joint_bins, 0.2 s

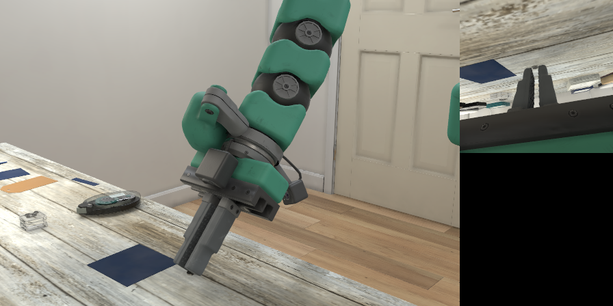R joints 18 16 29 29 -27 -5 -46, 599 -238 28, 68 1 -74, 0 100 1, 8. Torso joints 319. Camera 948 168 292, -68 -68 -26, -70 71 0

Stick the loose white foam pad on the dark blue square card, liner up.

129 126 128 125 133 132 132 16 128
